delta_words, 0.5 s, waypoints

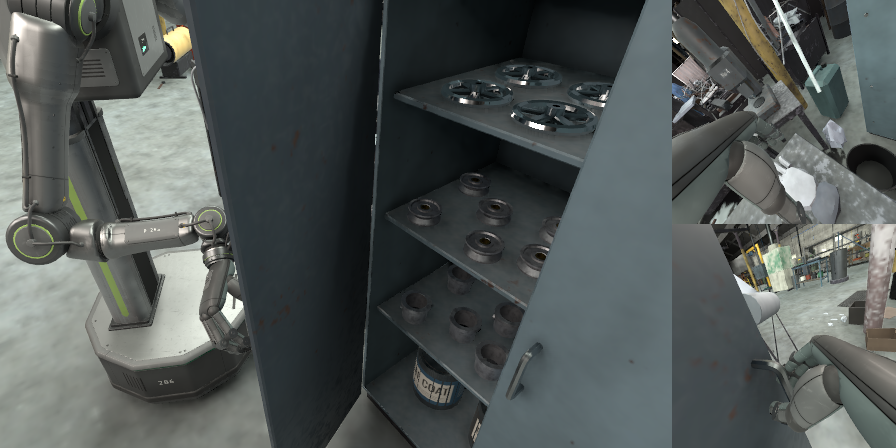R -159 640 521, 68 64 -35, -47 0 -88, 29, tips 18 32 148, 25 79 149, 5 79 149, -15 79 144, -33 82 130. L 17 333 1511, 0 100 0, -99 0 -15, 114, tips 18 13 147, 25 -124 148, 5 -125 149, -15 -125 145, -33 -123 122. Camera 1347, 0 58 81, 100 0 0

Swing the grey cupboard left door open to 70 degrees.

R left 93 away 24 open 24t500489500i500511500m500512500r500511500l500512500 L left 1 away 1 tipaway 0
